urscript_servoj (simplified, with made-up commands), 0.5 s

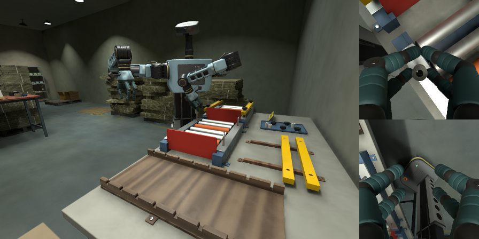R joints 81 100 -64 122 -79 103 -16, 332 -420 260, 0 0 -100, -78 -63 0, 39, tips 19 -28 131, 19 28 131, -19 28 131, -19 -28 131. L joints 100 -6 -106 116 -68 93 130, 192 23 136, -11 49 -87, 98 22 0, 0, tips 19 9 128, 19 -5 127, -19 -15 130, -19 17 130. Torso joints 809. Base. Camera 1243 -313 379, -94 18 -28, 20 98 -3
right: servoj([1.4207, 1.7486, -1.1225, 2.1332, -1.3865, 1.8063, -0.2708])
right: rq_move(165)
right: set_thumb([0.019, -0.028, 0.131])
right: set_index([0.019, 0.028, 0.131])
right: set_middle([-0.019, 0.028, 0.131])
right: set_ring([-0.019, -0.028, 0.131])
left: servoj([1.7491, -0.1116, -1.8508, 2.0256, -1.1860, 1.6177, 2.2716])
left: rq_move(255)
left: set_thumb([0.019, 0.009, 0.128])
left: set_index([0.019, -0.005, 0.127])
left: set_middle([-0.019, -0.015, 0.130])
left: set_ring([-0.019, 0.017, 0.130])
set_torso([0.809])
set_base([0.000, 0.000, 0.0000])

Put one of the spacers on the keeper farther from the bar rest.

right: servoj([1.4210, 1.7495, -1.1223, 2.1344, -1.3860, 1.8062, -0.2704])
left: servoj([1.6751, -0.1587, -1.9754, 1.9751, -1.2822, 1.5333, 2.2613])
left: set_thumb([0.019, 0.011, 0.129])
left: set_index([0.019, -0.007, 0.127])
left: set_middle([-0.019, -0.007, 0.127])
left: set_ring([-0.019, 0.008, 0.127])
